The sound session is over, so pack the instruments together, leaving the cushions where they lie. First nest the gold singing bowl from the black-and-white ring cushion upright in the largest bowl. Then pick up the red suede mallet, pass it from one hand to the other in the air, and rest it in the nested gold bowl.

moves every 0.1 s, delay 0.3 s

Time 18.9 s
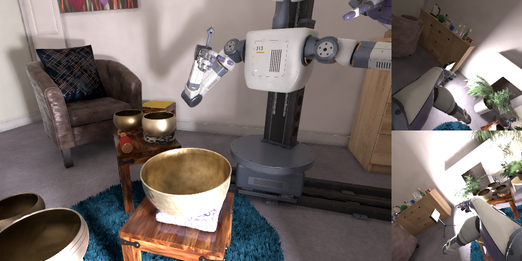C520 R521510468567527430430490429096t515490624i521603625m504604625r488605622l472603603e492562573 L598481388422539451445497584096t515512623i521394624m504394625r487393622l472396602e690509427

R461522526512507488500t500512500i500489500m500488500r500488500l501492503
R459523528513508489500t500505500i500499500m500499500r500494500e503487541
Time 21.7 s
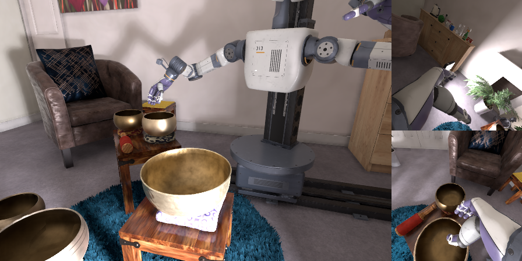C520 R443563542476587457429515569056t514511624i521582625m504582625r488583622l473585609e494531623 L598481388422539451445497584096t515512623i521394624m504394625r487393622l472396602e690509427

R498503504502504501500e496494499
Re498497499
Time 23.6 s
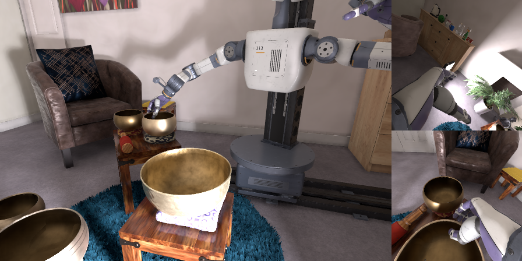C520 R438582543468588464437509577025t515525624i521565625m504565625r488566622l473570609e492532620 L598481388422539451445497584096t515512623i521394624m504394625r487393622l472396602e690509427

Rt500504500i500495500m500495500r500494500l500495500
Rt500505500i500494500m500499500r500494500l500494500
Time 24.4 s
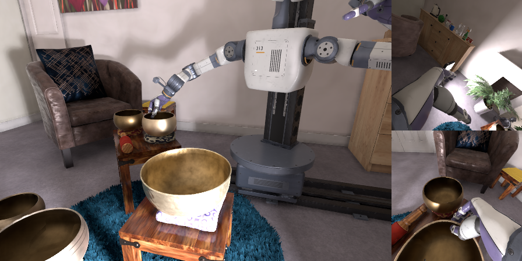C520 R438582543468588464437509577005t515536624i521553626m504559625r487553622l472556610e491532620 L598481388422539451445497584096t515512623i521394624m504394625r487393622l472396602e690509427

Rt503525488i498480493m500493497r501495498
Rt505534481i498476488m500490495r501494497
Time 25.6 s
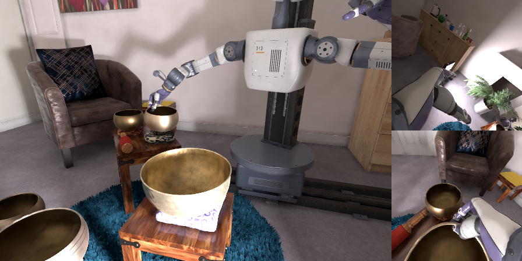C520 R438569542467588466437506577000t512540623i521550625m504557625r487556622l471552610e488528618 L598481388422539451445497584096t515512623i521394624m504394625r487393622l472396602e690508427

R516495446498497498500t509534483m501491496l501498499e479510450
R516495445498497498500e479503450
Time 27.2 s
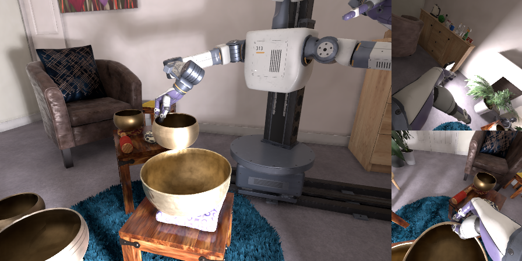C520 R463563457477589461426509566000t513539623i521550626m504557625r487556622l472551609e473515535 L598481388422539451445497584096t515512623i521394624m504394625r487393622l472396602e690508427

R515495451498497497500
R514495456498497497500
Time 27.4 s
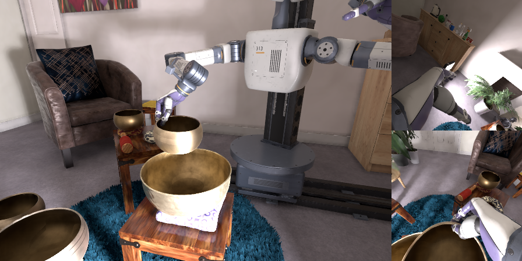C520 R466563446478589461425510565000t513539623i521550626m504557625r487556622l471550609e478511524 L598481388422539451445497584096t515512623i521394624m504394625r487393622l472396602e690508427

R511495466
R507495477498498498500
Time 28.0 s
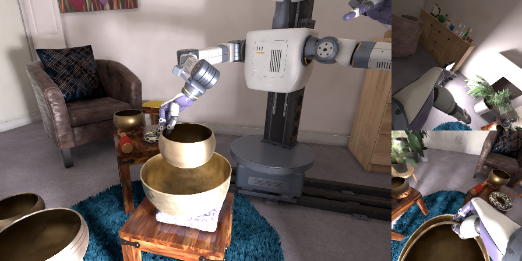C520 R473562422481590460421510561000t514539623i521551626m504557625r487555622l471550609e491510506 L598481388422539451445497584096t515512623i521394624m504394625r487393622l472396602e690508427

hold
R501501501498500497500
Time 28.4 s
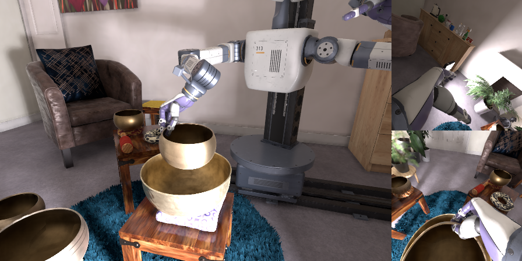C520 R473562421481589459421511561000t514539623i521551626m504557625r487555622l471550609e491510507 L598481388422539451445497584096t515512623i521394624m504394625r487393622l472396602e690509427

R500535501
R500542501498500497500
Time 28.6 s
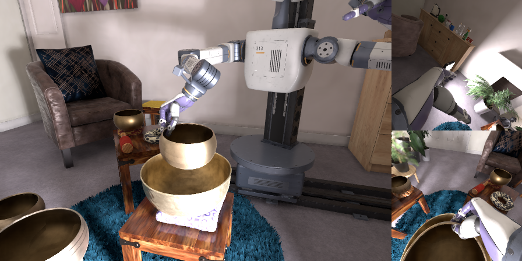C520 R474563421481589459421512561000t514539623i521551626m504557625r487555622l471550609e491511507 L598481388422539451445497584096t515512623i521394624m504394625r487393622l472396602e690509427

R500545500
R501544500t512534482
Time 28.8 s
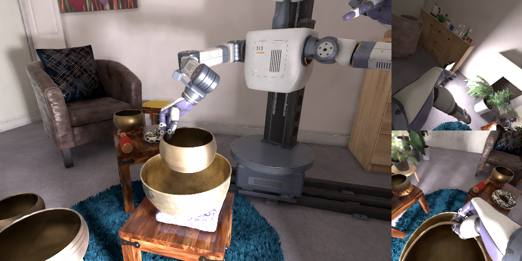C520 R473569421482589458421512561000t514539623i521551626m504557625r487555622l471550609e492515507 L598481388422539451445497584096t515512623i521394624m504394625r487393622l472396602e690509427

R501539501498500498500
R501532501
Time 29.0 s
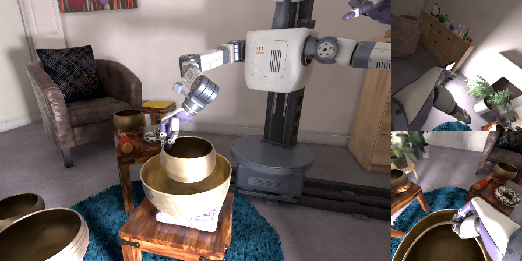C520 R473579421482589458422513561000t514539623i521551626m504557625r487555622l471550609e494520506 L598481388422539451445497584096t515512623i521394624m504394625r487393622l472396602e690509427

R500522501
R501515500
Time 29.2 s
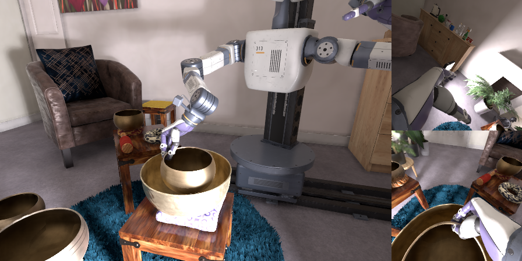C520 R473588421482589458422513561000t514539623i521551626m504557625r487555622l471550609e496524506 L598481388422539451445497584096t515512623i521394624m504394625r487393622l472396602e690508427

R500510501
R501507501l502499500
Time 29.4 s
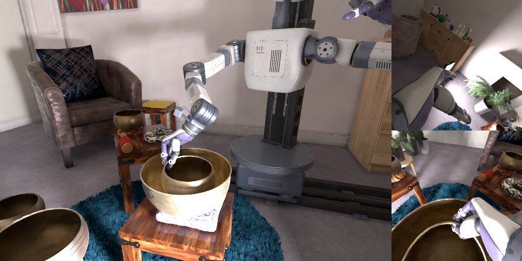C520 R473595421482589458422513561000t514539624i521551626m504557625r487555622l471550609e498527505 L598481388422539451445497584096t515512623i521394624m504394625r487393622l472396602e690508427

R500502501
hold
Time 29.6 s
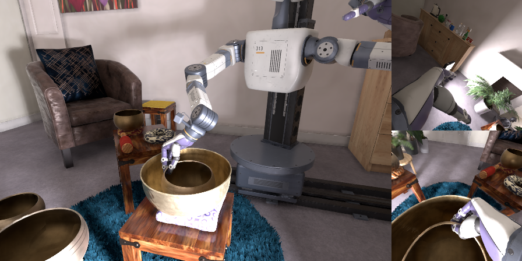C520 R473598421482589457422513561000t514539624i521551626m504557625r487555622l471550609e500529505 L598481388422539451445497584096t515512623i521394624m504394625r487393622l472396602e690508427

hold
hold
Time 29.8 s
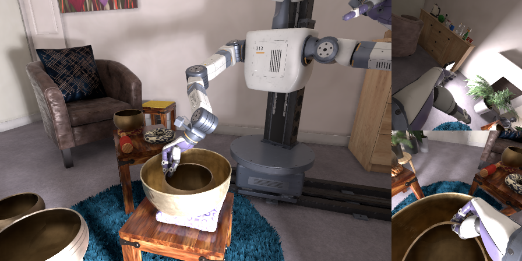C520 R473600422482589458422513561000t514539624i521551626m504557625r487555622l472550609e500529505 L598481388422539451445497584096t515512623i521394624m504394625r487393622l472396602e690509427

R500499500500500500500t507520492i499488495m500495498r501496498l500499500
Rt501502500i500499500m500499500r500499500l501500500
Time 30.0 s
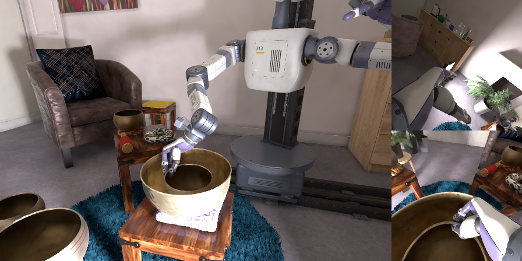C520 R473601421482589457422513561000t514539624i521551626m504557625r487555622l472550609e500529505 L598481388422539451445497584096t515512623i521394624m504394625r487393622l472396602e690509427

Rt500498500i500502500m500502500r500502500l500502500
Rt500497500i500504500m500504500r500504500l500506501
Rt501492500i500512500m500509500r500508500l500510500
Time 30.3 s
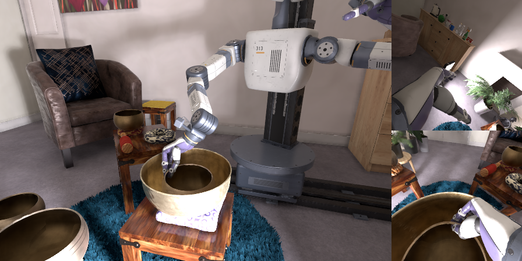C520 R473601421481589458421512561000t514539624i522551626m504557625r488555622l472550609e501529504 L598481388422539451445497584096t515512623i521394624m504394625r487393622l472396602e690509427

Rt501488500i500520498m500510500r500511499l500514500
Rt501492500i499512497m500505500r500508500l500513500
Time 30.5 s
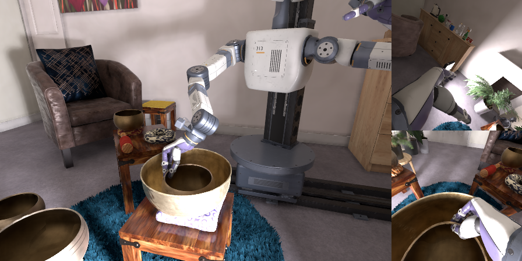C520 R473600421481589458422512561003t514536624i521552626m504558625r487557622l472551609e500529504 L598481388422539451445497584096t515512623i521394624m504394625r487393622l472396602e690509427

Ri499507499l500509500
Ri500501501
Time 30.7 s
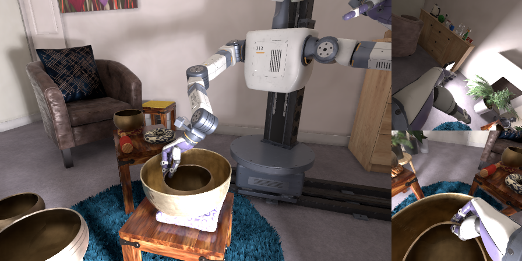C520 R473600421482589457422513561014t514532624i521558627m504564625r487562622l472558610e500529504 L598481388422539451445497584096t515512623i521394624m504394625r487393622l472396602e690509427

Ri500500501l501502499
hold
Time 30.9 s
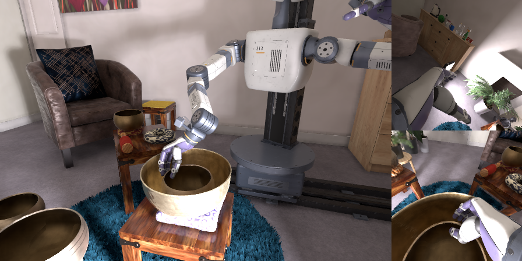C520 R473600421482589457422513561026t515526624i521567624m504567625r487568622l472567610e500529505 L598481388422539451445497584096t515512623i521394624m504394625r487393622l472396602e690509427

Ri500499500
hold
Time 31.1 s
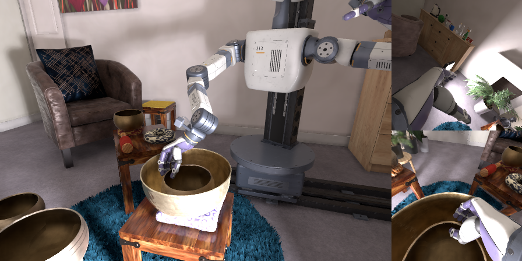C520 R473600421482589457422513561026t515526624i521568625m504567625r487568622l472569609e500529505 L598481388422539451445497584096t515512623i521394624m504394625r487393622l472396602e690509427

hold
R500489500t500489500i500512500m500512500r500511500l500510500 L498501500499501500500
R500476500t500477500i500523500m500521501r500521500l500520500 L496502500498503500500
R499461499t500471500i500526500m500527501r500527499l499525497 L493504499496504499500
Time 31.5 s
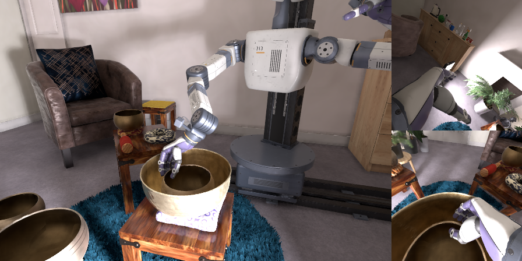C520 R473600421482589457422513561026t515526624i521567625m504567625r487568622l473570609e500529505 L598481388422539451445497584096t515512623i521394624m504394625r487393622l472396602e690509427

R499455502500501500500i500518500m500521500r500518500l500516496 L492505499496505499500
R494455509498506498500i500510500r500511500l500508497e482482510 L490507499495507499500
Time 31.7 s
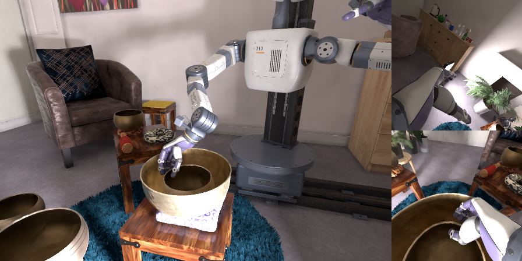C520 R473596421482589457422513561049t515515624i521580626m504579625r487580622l472581610e498527505 L597482388421538452447498585096t515512623i521394624m504394625r487393622l472396602e689510427

R489464518497512497500m500504499r500504500l500504498 L489507499494508499500
R484481526496517496500 L487507498493508499500
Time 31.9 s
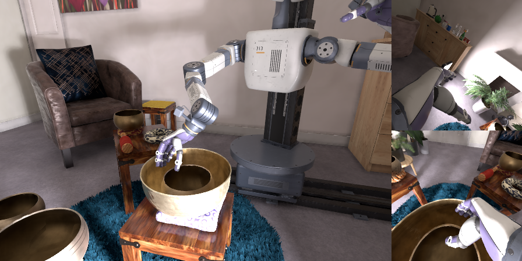C520 R473587422482589457422513561083t515497624i521595626m504595626r487596622l472596607e495522506 L596483388420538453450501586096t515512623i521394624m504394625r487393622l472396602e689512427

R483494529496519496500 L486508498493508499500
R482503530496519495500 L486508498493509499500
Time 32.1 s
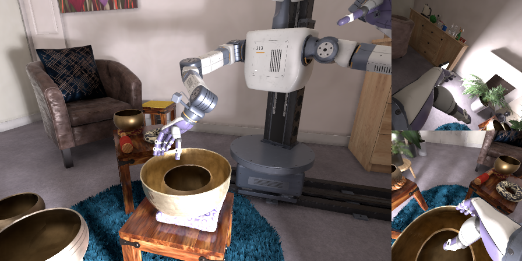C520 R471579425480588457427516566089t515495624i521599626m504599625r487599622l472599605e491520509 L593484388418536456455505589096t515512623i521394624m504394625r487393622l472396602e689516428

R482504529496519495500 L486508498492509499500
R482503529496520495500 L486508499492509499500
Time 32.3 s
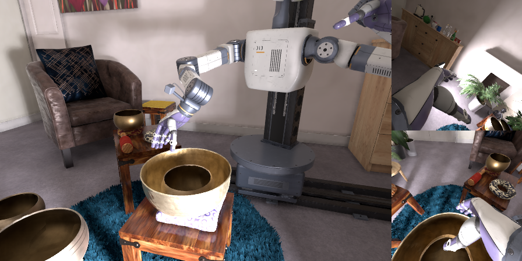C520 R468577431477587457437521575090t515494624i521599626m504599625r487600622l472597606e488519513 L590485388416535459460510591096t515512623i521394624m504394625r487393622l472396602e688520428

R482503528496520495500 L486508499493508499500
R482502528496519496500 L486508499493508499500
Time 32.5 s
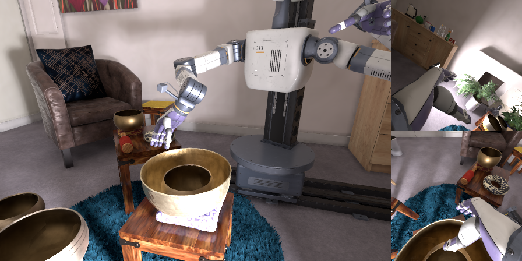C520 R464578437474587458448525582090t515494624i521599626m504599625r487600622l472597606e485520517 L587487388413534463466515593096t515512623i521394624m504394625r487393622l472396602e688524429

R482502527496519496500 L486508499492509499500
R482502527496520496500 L486509499492509499500
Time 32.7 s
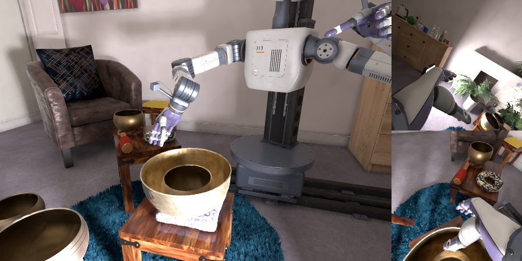C520 R460578443471587459462529588090t515494624i521599626m504599625r487600622l472597606e483521520 L584489388412533467472520594096t515512623i521394624m504394625r487393622l472396602e688527430

R483503526496520496500 L487508499492509499500e501506505
R483503527496520496500 L486508499492509498500
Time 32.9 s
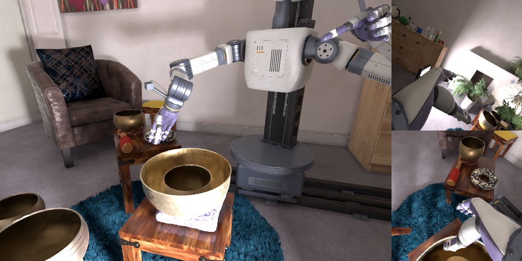C520 R456579448468586460474533591090t515494624i521599626m504599625r487600622l472597606e480522524 L581490388410532470478526594096t515512623i521394624m504394625r487393622l472396602e688529431

R483502526496520496500 L486508499492508498500
R482502526496520496500 L486508499492508499500
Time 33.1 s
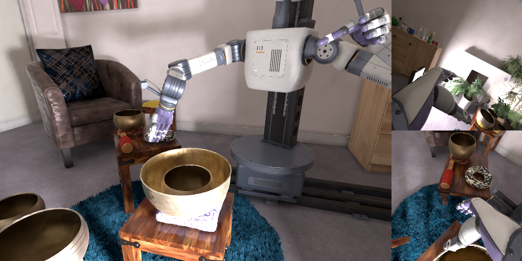C520 R453579454465586462489536593090t515494624i521599626m504599625r487600622l472597606e479523528 L578492387408531474484531594096t515512623i521394624m504394625r487393622l472396602e688531432

R482503525496520496500 L486508500492508499500
R483502525496520496500 L486508500492509499500
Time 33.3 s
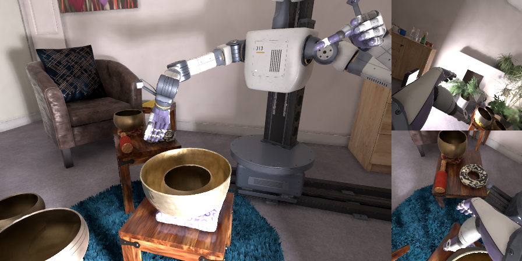C520 R449580459463586465503539592090t515494624i521599626m504599625r487600622l472597606e477524531 L576494387408531478490537592096t515512623i521394624m504394625r487393622l472396602e688531433

R483501524496520496500 L486507500492509499500
R483502524496519497500 L486508499493508499500
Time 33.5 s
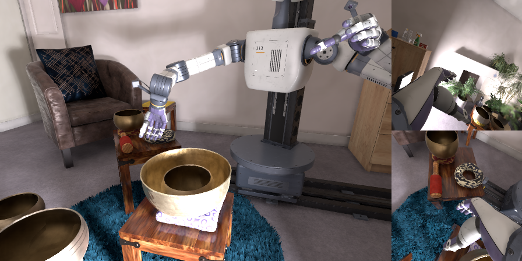C520 R445580465460586468517541590090t515494624i521599626m504599625r487600622l472597606e476524535 L573495387407531482496542591096t515512623i521394624m504394625r487393622l472396602e688532433

R483502523497519497500 L486508500492508499500
R483502523496520497500 L486508500492508499500
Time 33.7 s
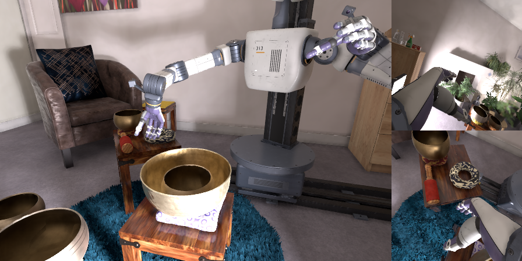C520 R442580470458586471531543585090t515494624i521599626m504599625r487600622l472597606e474525538 L570497388406531486502547588096t515512623i521394624m504394625r487393622l472396602e688531433

R483502522496520497500 L486508500492508499500
R482502523496520497500 L486507500492508499500
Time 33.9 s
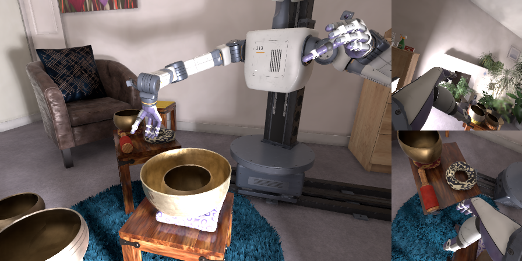C520 R438581475457587475543544579090t515494624i521599626m504599625r487600622l472597606e473525541 L567498388405531490508552585096t515512623i521394624m504394625r487393622l472396602e687531432

R482502522496519497500 L486507500492508499500
R483501522496519497500 L488507500493507499500
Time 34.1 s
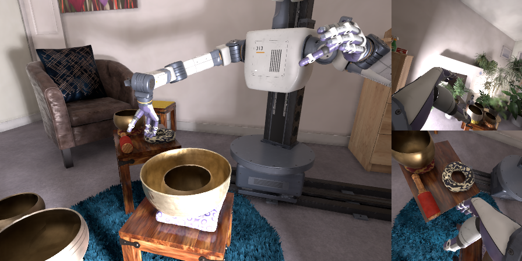C520 R435581479455587479555545570090t515494624i521599626m504599625r487600622l472597606e473525544 L564500388405531493513557581096t515512623i521394624m504394625r487393622l472396602e687530431

R483502522496520497500 L489506501494506499500
R485502520496518497500 L491505501495505499500
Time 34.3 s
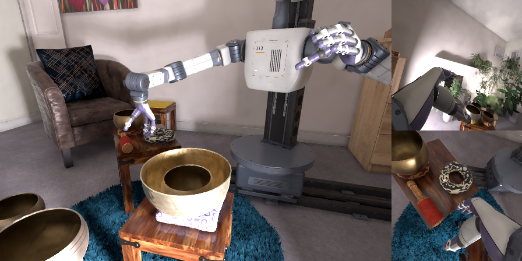C520 R431582484454587483565546561090t515494624i521599626m504599625r487600622l472597606e472526547 L561502388405531497518561577096t515512623i521394624m504394625r487393622l472396602e686529430

R486501517496516498500 L493504500496504499500
R490500512497512498500 L494503500497503499500
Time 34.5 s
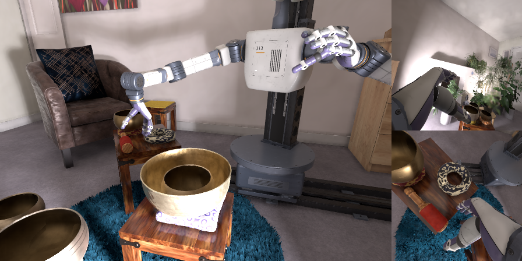C520 R427582489454588487574546550090t515494624i521599626m504599625r487600622l472597606e471526549 L559503388405532500522564573096t515512623i521394624m504394625r487393622l472396602e685528428

R493500508498508499500 L496502500497503500500
hold
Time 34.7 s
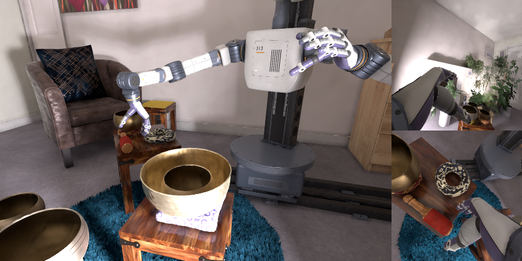C520 R425582493454588490580546540090t515494624i521599626m504599625r487600622l472597606e471526551 L557504388406533502524566571096t515512623i521394624m504394625r487393622l472396602e684527427

R498500502
R500500500500500500500
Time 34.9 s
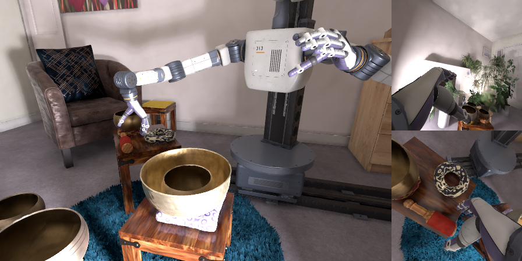C520 R423582494455589491582545534090t515494624i521599626m504599625r487600622l472597606e471526552 L556504388406533503526568569096t515512623i521394624m504394625r487393622l472396602e684527427

hold
hold
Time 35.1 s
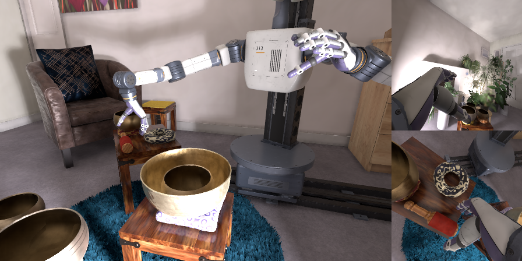C520 R423583495455589491583546533090t515494624i521599626m504599625r487600622l472597606e471526552 L556504388406533503526568568096t515512623i521394624m504394625r487393622l472396602e684527427

R498508499t500506500i500496499m500495500r500496500l500495502
R495517498
R492527498500499500500t500506500i500496500m500495500r500496500l500494502
R491531497t500506500i500494500m500495500r500496500l500495501
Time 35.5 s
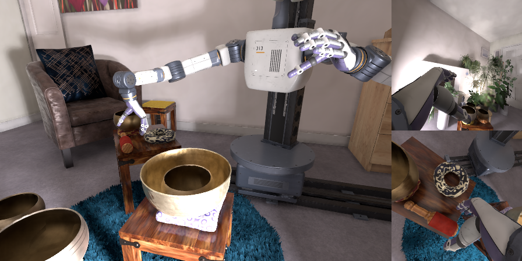C520 R423583495455589491583546533089t515495624i521599626m504599625r487599622l472597606e471526552 L556504388406533503526568568096t515512623i521394624m504394625r487393622l472396602e684527427

R490532497t500506500i500494500m500495500r500496500l499497500
R491528497t500506500i500495500m500495500r500496500l499500499
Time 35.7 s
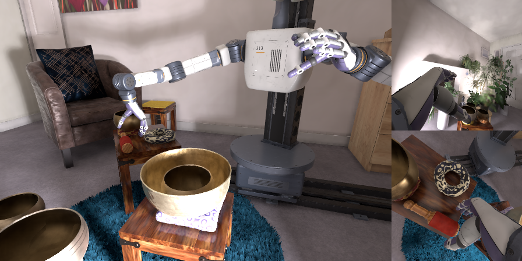C520 R421587494455589491583545533080t515500624i521595625m504595625r487596622l473590609e472527549 L556504388406533503526568568096t515512623i521394624m504394625r487393622l472396602e684527427

R493521498t500505500i500494500m500495500r500495500l499502498
R495515498t500505500i500494500m500495500r500495500l499503498 L500500500
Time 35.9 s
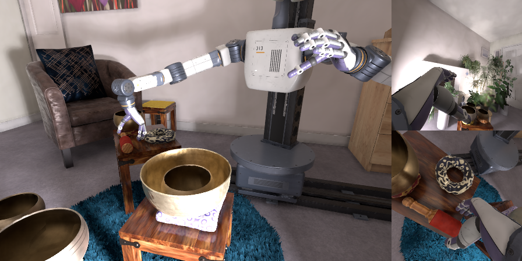C520 R419594494455589491583545533073t515503624i521591625m504592625r487594622l474584610e473529545 L556504388406533503526568568096t515512623i521394624m504394625r487393622l472396602e684527427

R497508499t500505500i500495500m500495500r500495500
Rt500505500i500495500m500495500r500495500l500497500
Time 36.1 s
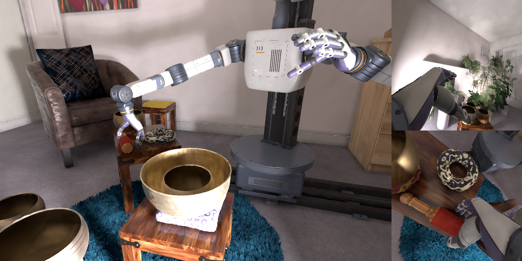C520 R418599493455589491583545533066t515507624i521588625m504589625r487591622l473583611e475529540 L556504388406533503526568568096t515512623i521394624m504394625r487393622l472396602e684527427

Rt500504500i500495500m500495500r500495500l500495500
Rt500504500i500495500m500495500r500495500l500495500
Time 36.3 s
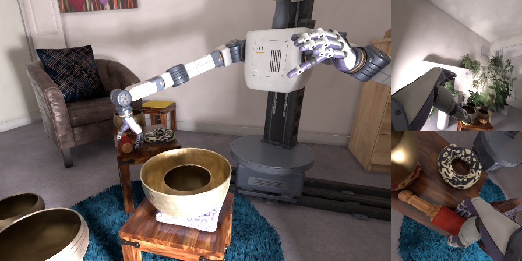C520 R417602493455589491583545533059t515510624i521584625m504585625r487588622l473585609e476529537 L556504388406533503526568568096t515512623i521394624m504394625r487393622l472396602e684527427

Rt500504500i501500500m500495500r500495500l500496500
Rt500501500i500499500m500501500r500493500l500497500
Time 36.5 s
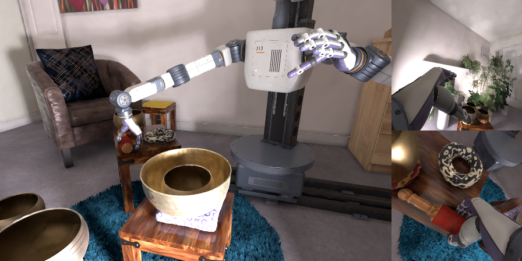C520 R417602493455589491582546534053t515513624i521581625m504582625r487584622l472583609e476529538 L556504388406533503526568568096t515512623i521394624m504394625r487393622l472396602e684527427

Rt501515498i500492499m500497499
Rt502529494i499485498m500493499r500496499
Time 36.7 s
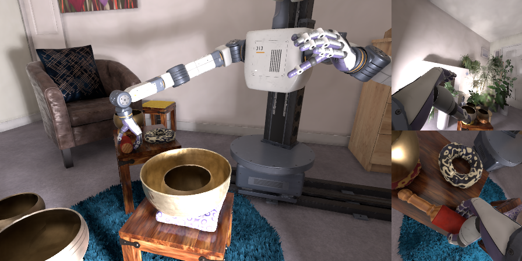C520 R417602493455589491582546534051t515513624i521580625m504580625r487581622l472580609e476529538 L556504388406533503526568568096t515512623i521394624m504394625r487393622l472396602e684527427

Rt503539489i499481497m500490498r501495499
R500500500
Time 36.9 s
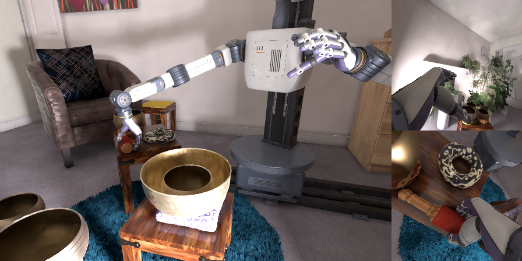C520 R417602493455589491582546534051t515513624i521580625m504580625r487578622l472577609e476529538 L556504388406533503526568568096t515512623i521394624m504394625r487393622l472396602e684527427

Rt503539488i500478495m501488497l500497500
hold
